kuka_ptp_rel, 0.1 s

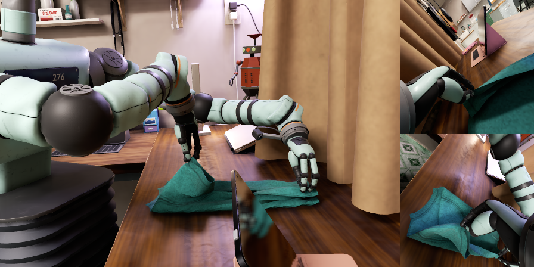R joints 92 12 -64 96 99 -96 36, 383 152 859, 9 -27 -96, 0 96 -27, 0, tips 10 44 100, 17 40 102, 2 47 105. L joints 54 52 -33 78 113 -59 -24, 633 205 796, 10 -28 -95, -58 76 -29, 0, tips 12 -37 103, 18 -47 106, 2 -45 105. Torso joints 158. Base. Camera 729 -503 1074, -42 88 -21, 91 42 -6

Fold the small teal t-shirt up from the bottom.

R: PTP_REL {A1 0.49, A2 -2.18, A3 -0.91, A4 -2.25, A5 -0.82, A6 -0.08, A7 0.19}
L: PTP_REL {A1 -1.21, A2 -0.47, A3 1.29, A4 -0.50, A5 1.43, A6 0.30, A7 -2.19}
SET_torso({t1 0.9})
